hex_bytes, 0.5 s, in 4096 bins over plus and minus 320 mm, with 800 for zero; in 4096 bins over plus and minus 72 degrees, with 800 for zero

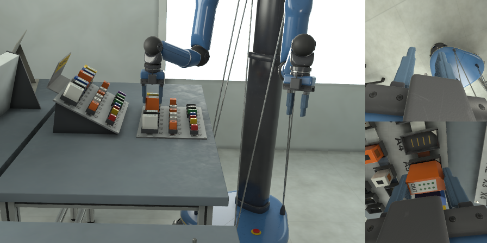R -106 518 1680, 0 100 0, -100 0 -2, 55. L 399 445 1363, -3 98 -20, -84 8 54, 36. Base. Camera 588, 1 34 94, 100 -4 0

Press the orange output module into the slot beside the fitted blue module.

8027FE86F8008008008558008008008008008009EB800800800
